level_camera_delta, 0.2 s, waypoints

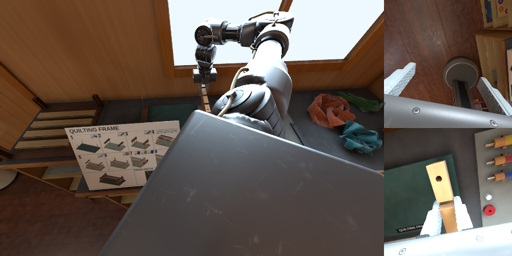R 62 521 646, 1 100 1, 100 -1 9, 22. L -584 284 -161, 0 100 0, 44 0 90, 110. Base. Head -64 53. Camera 702, 0 80 61, 100 0 0

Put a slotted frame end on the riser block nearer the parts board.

R491508498499499501478 L500501499500500500500 B500500499 E502500
